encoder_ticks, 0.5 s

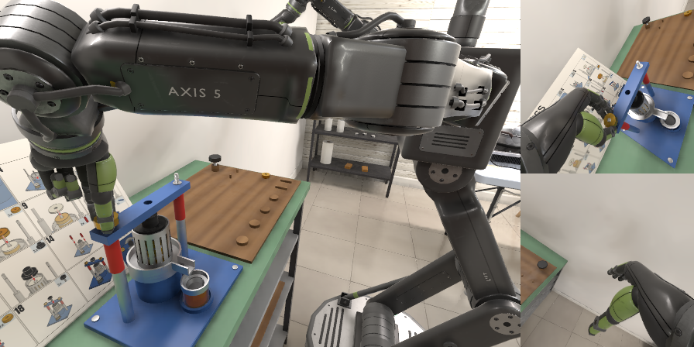R joints 119 44 -86 87 -96 88 -137, 547 -220 416, 0 0 -100, 100 0 0, 96, tips 15 -12 123, 21 106 124, 4 106 125, -13 107 122, -28 104 102. L joints 106 69 -108 40 129 -77 -67, 492 600 207, -2 0 -100, -82 57 2, 20, tips 15 -30 124, 23 -66 125, 6 -64 125, -10 -43 56, -22 -42 51. Torso joints 454. Base. Camera 193 816 416, 32 -85 -41, -93 -37 4
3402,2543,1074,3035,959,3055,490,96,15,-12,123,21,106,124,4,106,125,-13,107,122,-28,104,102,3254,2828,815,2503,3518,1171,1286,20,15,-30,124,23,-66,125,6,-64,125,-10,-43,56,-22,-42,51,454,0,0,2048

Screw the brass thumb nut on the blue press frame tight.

3402,2542,1073,3034,959,3055,491,96,15,-12,123,21,106,124,4,106,125,-13,107,122,-28,104,102,3252,2825,816,2500,3520,1168,1287,43,16,-16,124,23,-75,125,6,-75,125,-10,-41,62,-21,-40,56,454,0,0,2048
